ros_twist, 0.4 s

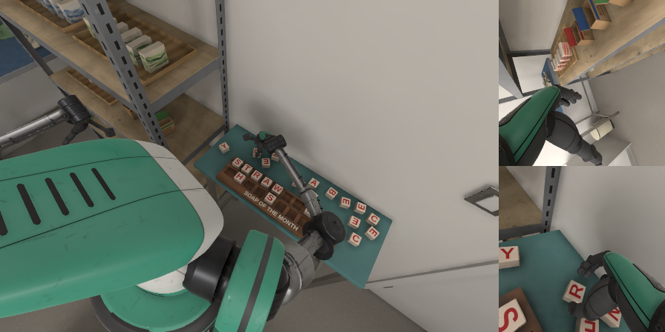R 572 -51 46, -4 22 -98, 97 23 1, 52, tips 15 13 125, 24 81 126, 7 80 126, -10 40 66, -22 39 60. L 266 546 220, -43 57 -70, -90 -35 27, 96, tips 15 12 123, 21 -106 124, 4 -106 125, -13 -107 122, -28 -104 102. Base. Camera -17 -186 879, 50 14 -85, 35 -94 5

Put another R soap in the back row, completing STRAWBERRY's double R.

right_twist: {linear: {x: 0.001, y: -0.001, z: -0.043}, angular: {x: 0.00, y: 0.00, z: 0.00}}
right_gripper: {position: 0.041}
right_thumb: {thumb_x: 0.000, thumb_y: 0.013, thumb_z: 0.000}
right_index: {index_x: 0.000, index_y: -0.017, index_z: 0.000}
right_middle: {middle_x: 0.000, middle_y: -0.015, middle_z: 0.000}
right_ring: {ring_x: 0.000, ring_y: 0.000, ring_z: 0.000}
right_little: {little_x: 0.000, little_y: 0.000, little_z: 0.000}
left_twist: {linear: {x: 0.000, y: 0.000, z: 0.000}, angular: {x: 0.00, y: 0.00, z: 0.00}}
left_gripper: {position: 0.096}
left_thumb: {thumb_x: 0.000, thumb_y: 0.000, thumb_z: 0.000}
left_index: {index_x: 0.000, index_y: 0.000, index_z: 0.000}
left_middle: {middle_x: 0.000, middle_y: 0.000, middle_z: 0.000}
left_ring: {ring_x: 0.000, ring_y: 0.000, ring_z: 0.000}
left_little: {little_x: 0.000, little_y: 0.000, little_z: 0.000}
cmd_vel: {linear: {x: 0.000, y: 0.000}, angular: {z: 0.000}}
